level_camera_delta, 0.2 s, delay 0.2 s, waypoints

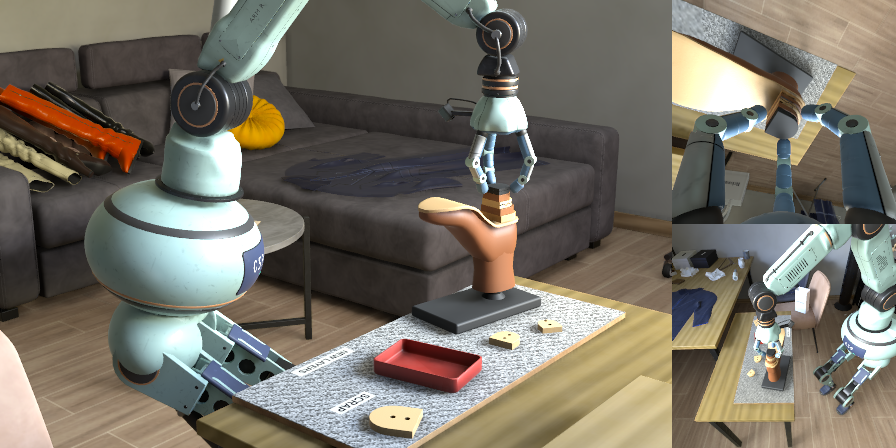R 267 401 1607, -1 100 0, 79 1 61, 46, tips 0 -31 147, 27 15 147, -27 15 147. Base. Camera 636, 0 28 96, 100 1 0

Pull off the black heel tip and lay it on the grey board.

R502504499500499500483t500508500i492495500m508495500 B500500500
